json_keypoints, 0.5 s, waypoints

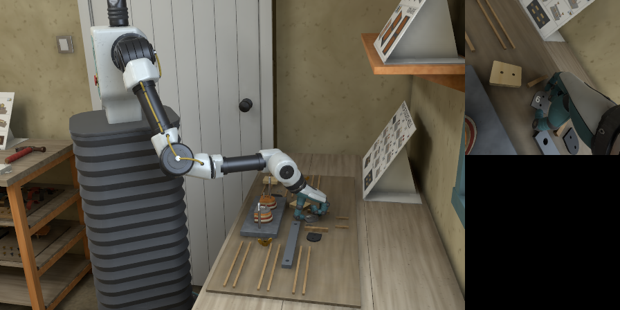R 482 -411 811, 0 1 -100, 100 0 0, 29, tips 16 16 107, 16 78 108, 6 44 74, -10 40 66, -21 39 60. Base. Camera -143 -1591 1486, 28 90 -32, 95 -31 -4
{"arm": {"points": [482.6, -411.7, 931.2, 457.9, -410.9, 811.2, 507.0, -411.2, 811.2], "thumb": [16.4, 16.4, 106.7], "index": [16.4, 77.5, 107.6], "middle": [6.3, 43.5, 73.7], "ring": [-9.9, 40.0, 65.7], "little": [-21.0, 38.9, 59.6]}, "base": [0.0, 0.0, 0.000]}

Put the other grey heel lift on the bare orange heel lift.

{"arm": {"points": [482.3, -411.8, 927.5, 461.2, -411.3, 807.5, 503.5, -411.5, 807.5], "thumb": [16.4, 21.4, 106.7], "index": [16.4, 72.5, 107.6], "middle": [6.3, 43.5, 73.8], "little": [-20.6, 38.9, 59.7]}, "base": [0.0, -0.2, 0.000]}
